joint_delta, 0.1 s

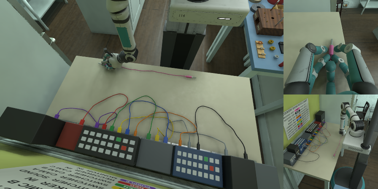R joints 54 71 113 35 -58 146, 268 -500 13, -1 -82 -57, -58 47 -66, 23, tips 0 -28 146, 27 -9 147, 6 7 145, 12 -17 92, -8 -4 146. Torso joints 856. Base. Camera 762 -85 735, -39 -15 -91, -21 97 -7

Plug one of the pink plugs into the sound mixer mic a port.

R499491509501499499485t500500500i500500499m492493494r500501501l509507494 B500500500
